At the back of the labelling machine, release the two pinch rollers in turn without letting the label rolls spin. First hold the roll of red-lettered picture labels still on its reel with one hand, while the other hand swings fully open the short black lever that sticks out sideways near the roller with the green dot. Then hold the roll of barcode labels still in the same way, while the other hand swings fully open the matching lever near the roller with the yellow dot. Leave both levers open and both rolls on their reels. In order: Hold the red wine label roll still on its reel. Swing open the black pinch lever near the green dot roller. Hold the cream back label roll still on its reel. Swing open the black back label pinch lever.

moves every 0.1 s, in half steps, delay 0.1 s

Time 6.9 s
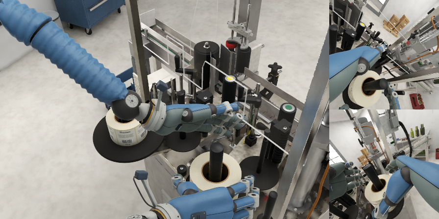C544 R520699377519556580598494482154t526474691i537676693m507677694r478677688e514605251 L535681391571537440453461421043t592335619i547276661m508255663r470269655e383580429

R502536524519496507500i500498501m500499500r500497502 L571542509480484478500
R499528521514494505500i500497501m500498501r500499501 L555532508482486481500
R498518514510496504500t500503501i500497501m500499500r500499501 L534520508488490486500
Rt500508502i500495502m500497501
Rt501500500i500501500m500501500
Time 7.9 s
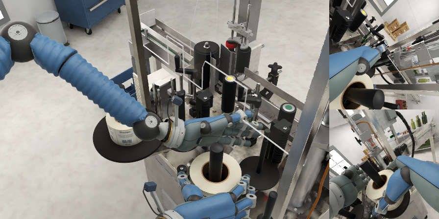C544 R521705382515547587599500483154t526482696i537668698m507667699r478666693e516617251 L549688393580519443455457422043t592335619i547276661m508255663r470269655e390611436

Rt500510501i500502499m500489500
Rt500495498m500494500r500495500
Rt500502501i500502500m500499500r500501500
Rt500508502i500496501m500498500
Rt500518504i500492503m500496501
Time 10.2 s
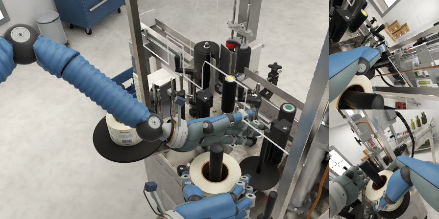C544 R521705382515547587599500483147t526490698i537669698m507658700r478659694e516617251 L552689395581519445456457421043t592335619i547276661m508255663r470269655e392613435

L534502516501492496500
L533502515501492496500
L533500517504492496500m501498497
L530498518504494496500m503497496
L526498516507494496500m505496496
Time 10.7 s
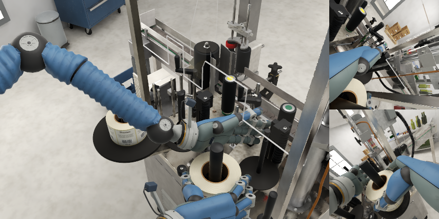C544 R521705382515547587599500483147t527490698i537668698m507658700r478659694e516617251 L560691398584517448459458419042t592335619i547276661m504257664r470269655e397617432

L519498512507496496500m506497497
L512496508m506497497
L506494508m507498497
hold
L499494504m508498497
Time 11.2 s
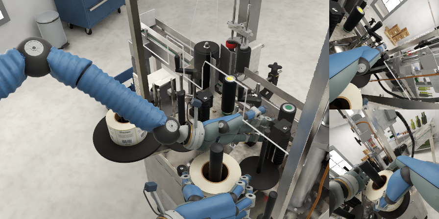C544 R521705382515547587599500483147t527490698i537668698m507658700r478659694e516617251 L564691400585517450460459418043t592335619i547276661m505256663r470269655e400620430

Lm507498498
Lm503500500
Lm501500501
Rt501509502i499496501m500498500 L487496496500502500500m499501502
Rt499500500i500501500m500500501 L469496492493500502500m499502502
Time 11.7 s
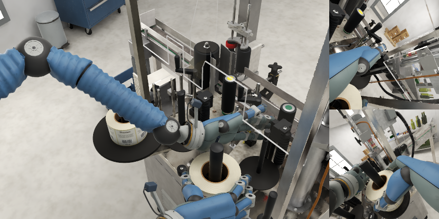C544 R521705382515547587599500483147t527490698i537668698m507658700r478659694e516617251 L564691400586517451461460417044t592335619i547276661m511253660r470269655e400619429

Rt500499500i500502499m500502500r500502500 L452494490487500505500m498502502
Rt500499500i500504499m500503500r500503500 L439494489483500506500m497501501
Rt500498500i500506497m500504499r500505500 L436492489483502506500
R494498503t500492498i500509496m500510499r500510499 L436494489485504508500
R497496494499502499500t500485493i500513492m500516494r500516495 L435492493485504508500
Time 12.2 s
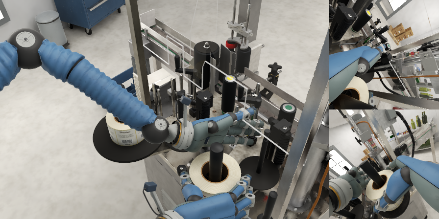C544 R521705382514547587599500484154t526487697i537672696m507662699r478663694e516617251 L555691399585516451463452420043t592335619i547276661m508255662r470269655e395615433

R497492477494508497500i500508495m500513495 L432490493486502509500
R485484455491518497500i500500498 L422486495486500509500
R466474437490526496500t504496498i500495502r500502498 L414480498485500510500
R440466432490532496500t500499500 L402476501485498510500
R416460440490530496500t502500500e484502567 L397472507483498512500
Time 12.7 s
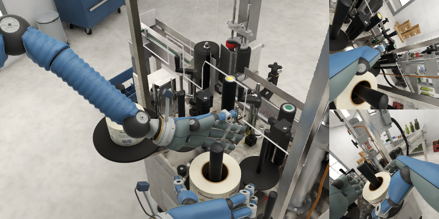C544 R519703375524550583597498474154t528473691i537678692m507677694r478678689e516615252 L540688398585517450468442425043t592335619i547276661m508255663r470269655e385607439

R394458458494524497500t498501500i500499501e482510577 L397474510482496513500
R379460477497514500500 L398474511481492515500
R373466498503506503500 L403478510478490515500
R369472516506498505500 L405480510476486516500
R372480536507492507500e456484602 L410484511475482518500
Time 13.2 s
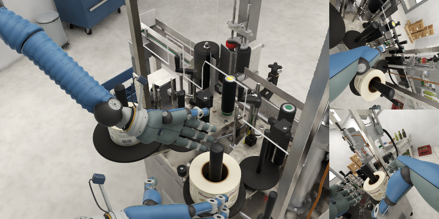C544 R498695368535553578592497461154t527473691i537677693m507677694r478678688e512616267 L519683401587518454479430432043t592335619i547276661m508255663r470269655e371594444

R379488556512488508500e441458612 L416486514475480518500
R389498574514484508500t500501500i500498500r500496503e438464606 L420488521479478516500
R401508588517484508500t500506502i500496502m500498501e447494591 L427490528483478515500
R415514599520484508500t500502500i500499500m500499500 L435492537489480514500e474442478
R428516605523484508500t500506502i500497501m500498500 L446492545496482513500e481446476
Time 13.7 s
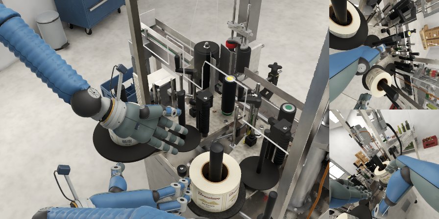C544 R474694383526547585595505468154t527476692i537674694m507676695r478674691e501613290 L503681407591522465497419442043t592335619i547276661m508255663r470269655e360582444

R437518611523482505500t500510503i500494502m500497501 L458492554505486510500
R441520612520482502500t500513504i500493503m500496501 L468492560512492508500
R444524615517480500500 L479492566518500504500
R447524618513480495500t499491498i500506498m500502500 L492492567523508499500
R452526620510480493500t499495499i500504498m500501500 L506490566524512495500
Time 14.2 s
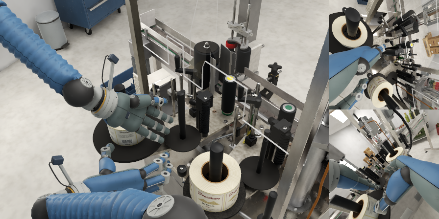C544 R462698407515534593598510480154t527489696i537667697m507672695r478674691e492621304 L496681420592529472506422438043t592335619i547276661m508255663r470269655e354573441

R455526620508480491500t500490498i500504499m500501501 L516488562522516491500
R460526619510480490500t500499500m500501500 L524488556519516488500
R464526617510482490500t500504501i500497501m500499500 L528488552515516487500
R469522608511484491500t500498500i500500501m500499501 L527490542508512486500
R472518597510486493500t500500501i500500501m500499500 L525492535502508486500
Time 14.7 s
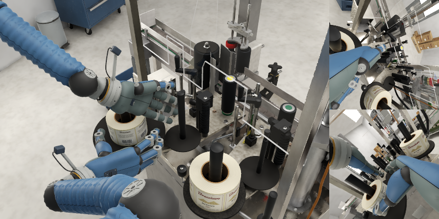C544 R453704433505527596600504494154t526482695i537670696m507673696r478674691e481628316 L500679432590526465492431428043t592335619i547276661m508255663r470269655e350578445

R477514580508488494500t500498501m500499502r500497502 L518494525498504487500
R483510564507490496500t500503501i500497501m500499501 L515494517497502489500
R490504543506494497500t500508502i500494502m500497501 L509496508496500493500
Rt501500500i500498501m500498501r500499500 L504496501
Rt500497499m500498501
